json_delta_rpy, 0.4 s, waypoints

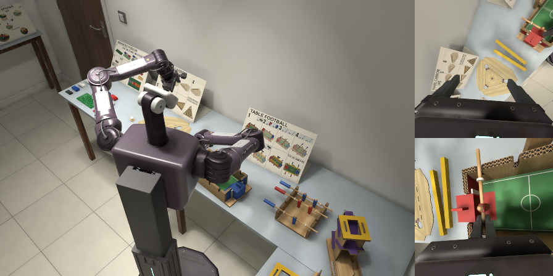R 469 16 83, 38 13 -92, -42 -86 -30, 6. L 629 200 431, 42 -2 -91, -90 -5 -42, 110. Base. Camera -709 -481 1446, 69 26 -68, 33 -94 -2

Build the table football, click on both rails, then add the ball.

{"right": {"position": {"x": -0.6, "y": -0.3, "z": -16.8}, "rotation": {"roll": 0.0, "pitch": 0.0, "yaw": 0.9}, "grip": 0.00}, "left": {"position": {"x": 0.1, "y": 0.3, "z": 0.0}, "rotation": {"roll": 0.1, "pitch": 0.0, "yaw": 0.0}}, "base": {"forward": -0.1, "left": -0.1, "turn_left": 0.0}}
